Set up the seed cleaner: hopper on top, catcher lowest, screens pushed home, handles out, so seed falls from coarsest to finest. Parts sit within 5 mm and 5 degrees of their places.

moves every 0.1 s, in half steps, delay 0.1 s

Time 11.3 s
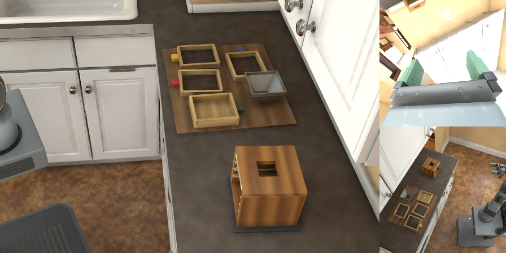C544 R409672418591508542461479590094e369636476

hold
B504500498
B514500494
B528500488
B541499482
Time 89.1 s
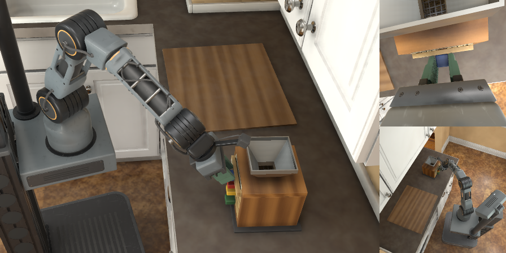C544 R535727441555583503505501400025e446660492

R510500501500498498521
R506500502
hold
hold
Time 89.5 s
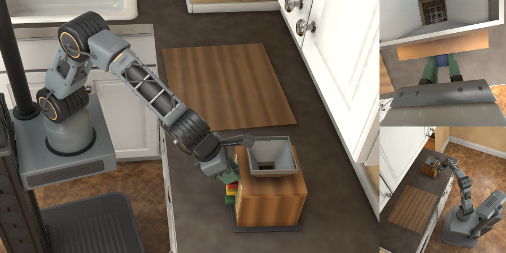C544 R537727441555583504505501400025e448661492

hold
hold
hold
hold
R486496499500500500540
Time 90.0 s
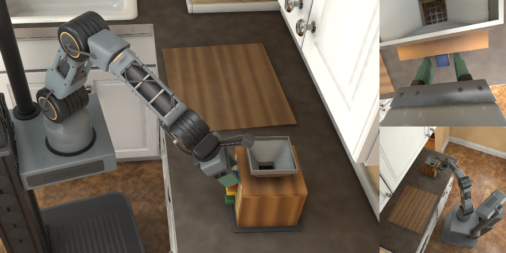C544 R537727441556583504505501400046e448661492

R462488498500500500540
R432474496500498500540
R413462494500498500540
R411458494500500500540
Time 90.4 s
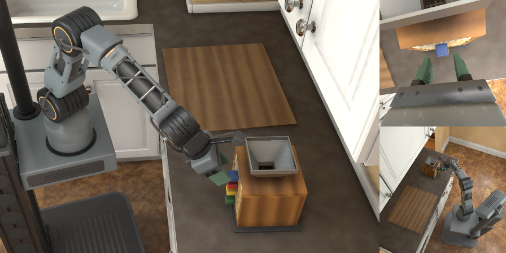C544 R530724441556583504505501400046e442658495

R420460495500500500540
R440470496500500502540
R462480496500500502533
R482490499
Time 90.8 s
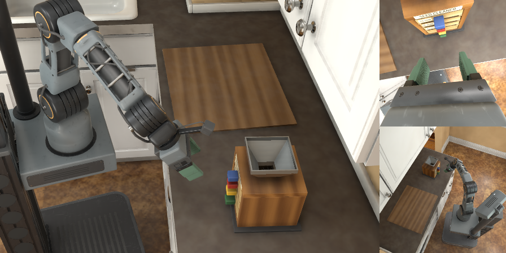C544 R513716440556583503505501400070e431654501

hold
R500500500
hold
hold
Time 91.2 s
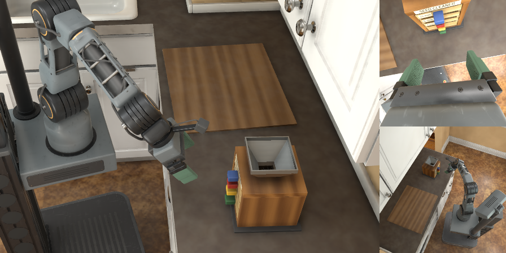C544 R511715440556583504505501400094e430654502

hold
hold
hold
hold
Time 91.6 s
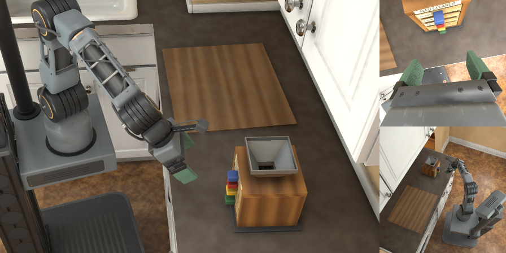C544 R511715440556583504505501400094e430654502

hold
hold
hold
hold
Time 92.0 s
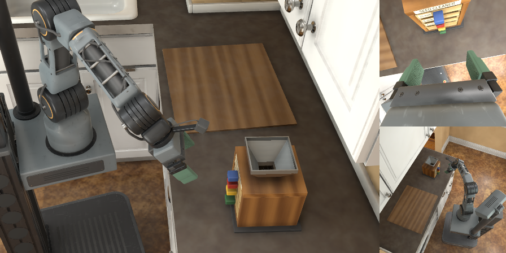C544 R511715440556583504505501400094e430654502

done
